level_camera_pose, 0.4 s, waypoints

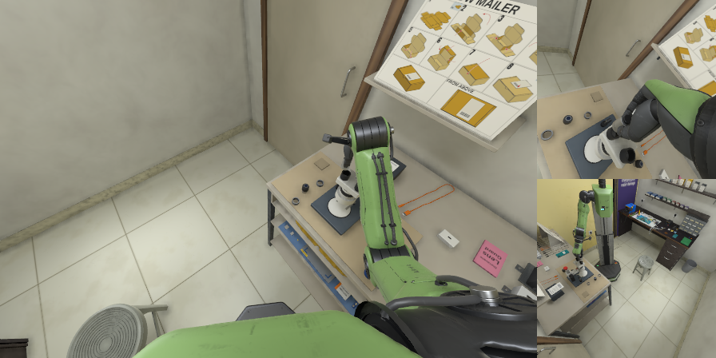R 246 515 436, 5 100 -3, 37 0 93, 11, tips 15 29 124, 15 65 125, 6 45 63, -10 42 56. Base. Camera 822, 0 82 58, 100 0 0
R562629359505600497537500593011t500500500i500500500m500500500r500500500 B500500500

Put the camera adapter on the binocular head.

R573632357502600499558499582000t501512497i502489497
